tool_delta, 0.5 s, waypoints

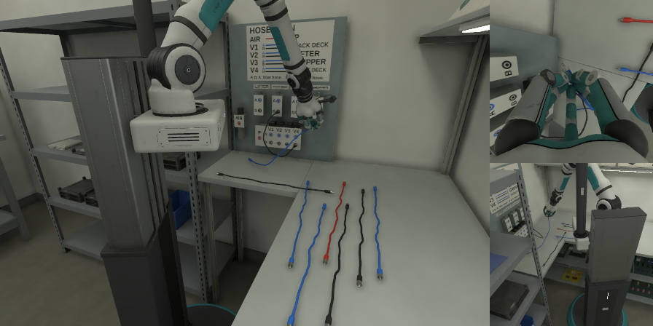R 289 283 1126, 37 83 41, -85 49 -22, 10, tips 0 -13 147, 12 -4 147, 8 10 147, -8 10 147, -12 -4 147. Base. Camera 530, -1 37 93, 100 2 0

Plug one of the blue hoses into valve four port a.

R498528478494488497490t500501500i500500500m489497495r509497496l500500500 B500500500
